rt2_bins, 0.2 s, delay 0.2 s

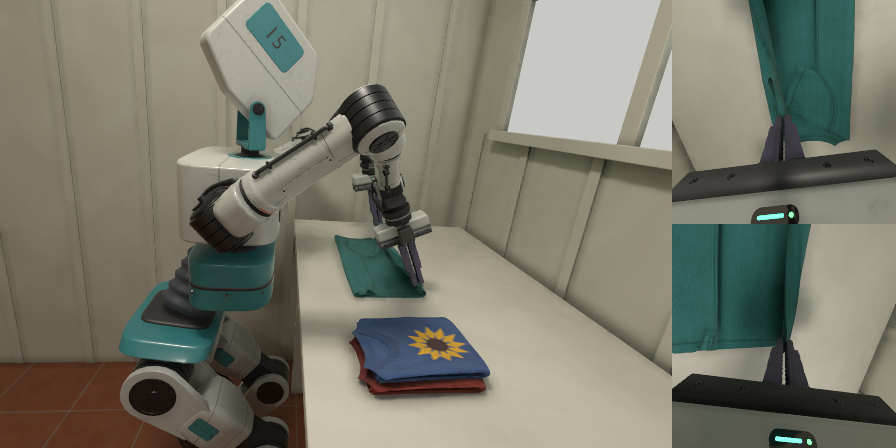R 496 -70 46, 41 0 -91, 91 1 41, 5. L 463 250 98, 24 0 -97, -97 -1 -24, 4. Base. Camera 156 -887 434, 14 95 -29, 99 -12 9

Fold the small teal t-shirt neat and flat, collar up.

0 124 128 124 128 120 128 243 116 128 118 128 125 128 242 128 128 128
